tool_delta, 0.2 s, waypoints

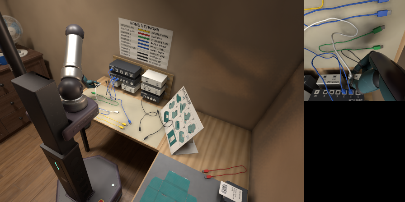R -370 844 1167, 92 18 34, -23 97 10, 0, tips 13 37 123, 16 57 125, 7 45 63, -10 43 56, -22 42 51. Base. Camera 997, 6 64 76, 100 -9 0

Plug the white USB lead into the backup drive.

R480560525516505486500t506523491i505476489m500500501r500500500l500500500 B500500500
